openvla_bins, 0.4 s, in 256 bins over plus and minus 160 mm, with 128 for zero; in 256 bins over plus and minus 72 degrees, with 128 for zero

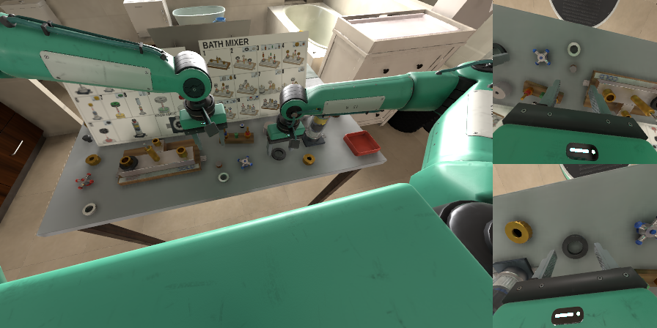R 127 -54 618, 0 54 84, -97 20 -12, 76. L -109 -65 507, 0 53 85, -97 20 -12, 58. Base. Camera 526, 0 -53 -85

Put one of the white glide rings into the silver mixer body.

128 128 128 128 128 128 176 148 190 156 128 128 128 134 128 128 128
